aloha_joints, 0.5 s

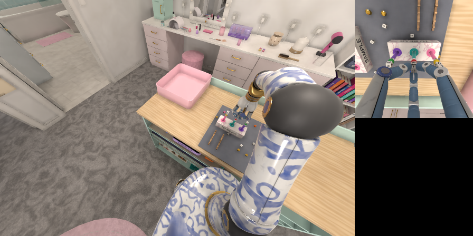R joints -33 27 -24 98 11 57 -55, 522 112 160, 4 -1 -100, 51 86 1, 11, tips 0 -14 147, 12 7 147, -11 6 146. Torso joints 503. Base. Camera 0 190 715, 47 31 -83, 55 -83 0
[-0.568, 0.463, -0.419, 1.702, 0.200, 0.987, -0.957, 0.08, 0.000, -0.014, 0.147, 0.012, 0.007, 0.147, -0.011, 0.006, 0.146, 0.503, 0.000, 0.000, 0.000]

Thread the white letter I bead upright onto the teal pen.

[-0.566, 0.469, -0.416, 1.710, 0.203, 0.972, -0.959, 0.00, 0.000, -0.011, 0.146, 0.009, 0.004, 0.146, -0.009, 0.005, 0.146, 0.503, 0.000, 0.000, 0.000]
